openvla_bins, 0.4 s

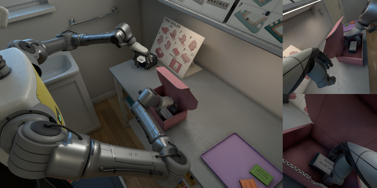R 136 101 1022, 9 69 72, 86 -42 30, 58, tips 13 14 134, 25 88 135, 7 88 135, -11 89 132. L 4 -169 1093, 4 76 65, -97 -14 22, 32, tips 15 -26 134, 25 -75 135, 7 -75 136, -11 -75 131. Base. Camera 1637, -7 -70 -71

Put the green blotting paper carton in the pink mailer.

127 100 95 128 128 128 149 128 126 128 128 130 128 128 130 128 128 129 128 128 128 128 128 128 128 80 128 128 128 128 128 128 128 128 128 128 128 128 128 128 128
